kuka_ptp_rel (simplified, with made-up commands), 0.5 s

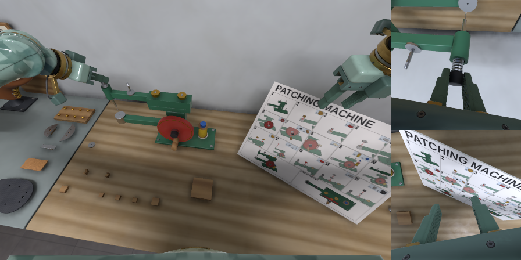R joints 87 71 -65 119 128 -120 88, 428 -336 323, 20 1 -98, 0 -100 -1, 49. L joints 72 62 -65 100 87 -63 -148, 599 307 272, 63 -27 -73, 40 92 1, 20. Torso joints 373. Base. Head 0 52. Camera 129 0 602, 61 0 -79, 0 -100 0

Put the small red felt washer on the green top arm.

R: PTP_REL {A1 0.21, A2 0.34, A3 0.50, A4 -1.94, A5 0.64, A6 -0.55, A7 -2.41}
L: PTP_REL {A1 -0.03, A2 0.12, A3 0.05, A4 0.30, A5 -0.27, A6 0.09, A7 0.23}
L: GRIP(31.4)
